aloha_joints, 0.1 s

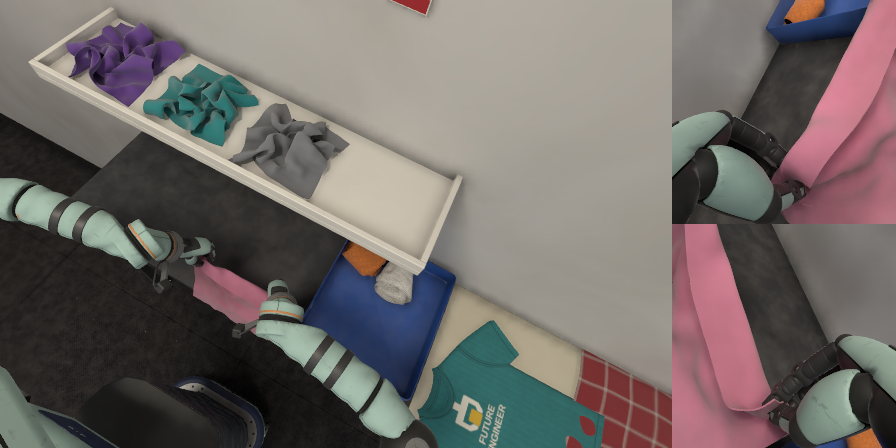R joints 83 61 -68 124 87 -82 80, 459 -91 944, -9 -4 -99, 86 49 -10, 0, tips 10 41 101, 18 43 104, 2 48 105. L joints 95 66 -83 126 85 -72 83, 459 113 945, -9 5 -99, -89 43 10, 0, tips 14 -38 102, 20 -48 105, 3 -45 103. Torso joints 216. Base. Camera 292 -223 1776, 45 12 -89, 46 -88 12
[1.650, 1.154, -1.454, 2.193, 1.479, -1.256, 1.452, 0.00, 0.014, -0.038, 0.102, 0.020, -0.048, 0.105, 0.003, -0.045, 0.103, 1.445, 1.057, -1.194, 2.160, 1.518, -1.426, 1.389, 0.00, 0.010, 0.041, 0.101, 0.018, 0.043, 0.104, 0.002, 0.048, 0.105, 0.216, 0.000, 0.000, 0.000]

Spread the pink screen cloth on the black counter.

[1.581, 1.117, -1.448, 2.100, 1.373, -1.185, 1.393, 0.00, 0.016, -0.060, 0.090, 0.016, -0.029, 0.096, 0.004, -0.040, 0.100, 1.382, 1.022, -1.188, 2.071, 1.411, -1.352, 1.307, 0.00, 0.016, 0.060, 0.090, 0.016, 0.026, 0.095, 0.003, 0.038, 0.100, 0.216, 0.000, 0.000, 0.000]
